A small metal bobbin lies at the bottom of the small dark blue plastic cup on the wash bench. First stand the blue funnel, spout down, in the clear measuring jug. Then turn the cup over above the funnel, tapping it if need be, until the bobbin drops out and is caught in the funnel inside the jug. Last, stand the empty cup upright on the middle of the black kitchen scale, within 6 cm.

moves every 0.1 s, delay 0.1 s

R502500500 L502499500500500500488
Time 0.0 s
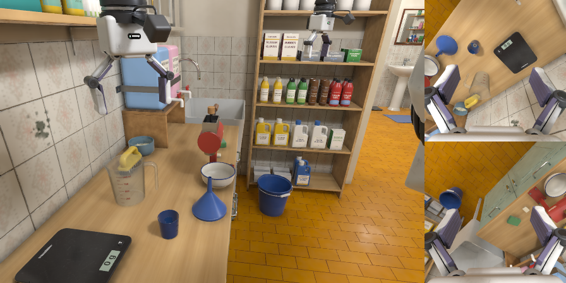C524 R595516480500600500420500440096e640432422 L470526349500600500420500440096e507447283

L504502503500499499500
L506507509499497498482
L511516519498493497500
R502499500 L517525530497489496486
L521532538497486495500
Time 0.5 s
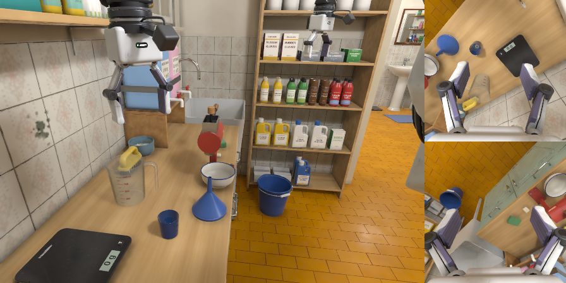C524 R595516480500600500420500440096e640432422 L474532356504600497426501433063e507443295

L523537543497485495487
L524540544497484497500
L524540544498484499494
L523540544499484501500
L523541545500485502500
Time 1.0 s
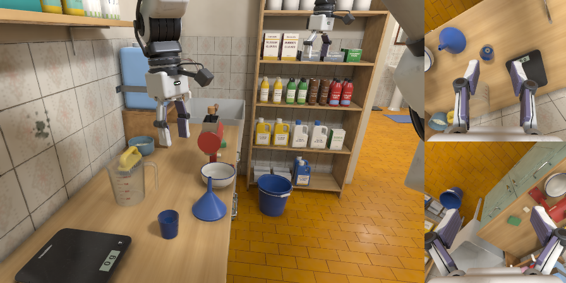C524 R595516481500600500420500440096e640431422 L484552378509599492446499416046e511443333

L523542545501486503500
L522541545502487505500
L522541544503488506500
L522542544504490507500
L522540542505491507500
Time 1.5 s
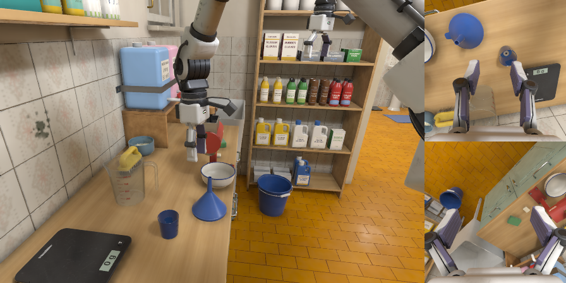C524 R595516481500600500420500440096e640431422 L495573400502600494465495406046e523455365

L521537540506493507500
L518530532506495506500
L514521523505497504500
L508511513504498502500
L503504505
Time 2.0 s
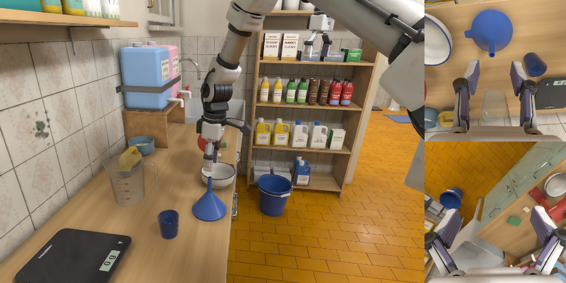C524 R595516481500600500420500440096e640431422 L503587415493600500473498404046e533466380

hold
hold
hold
hold
hold
L501499498
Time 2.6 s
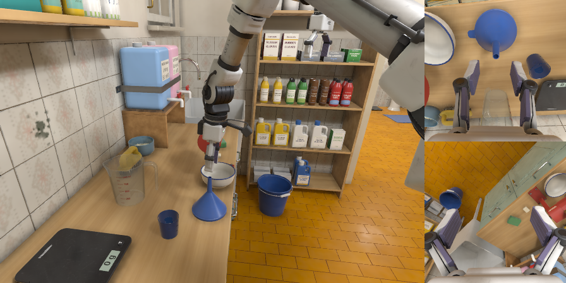C524 R595516481500600500420500440096e640431422 L503587415493600501474500404046e533466380

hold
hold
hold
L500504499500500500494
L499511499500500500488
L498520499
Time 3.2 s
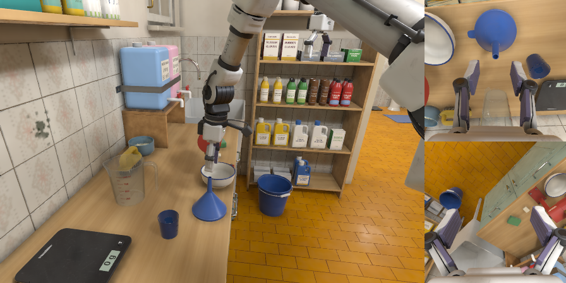C524 R595516481500600500420500440096e640431422 L503587415493600501474500404046e533466380

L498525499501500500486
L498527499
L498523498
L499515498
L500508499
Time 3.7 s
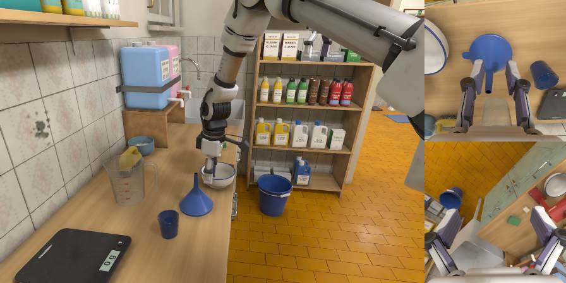C524 R595516481500600500420500440096e640431422 L501600415494600502474500404032e528477383

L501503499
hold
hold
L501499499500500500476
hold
